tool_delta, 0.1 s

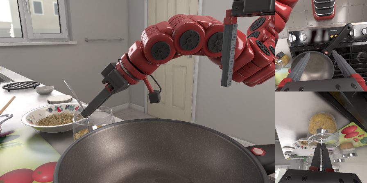R -123 176 479, -70 69 15, -30 -10 -95, 5. L 180 69 306, 0 100 0, 68 0 -73, 80. Camera 1176, 0 26 97, 100 1 0

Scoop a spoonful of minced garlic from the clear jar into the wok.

R506500502498522504495 L500499500
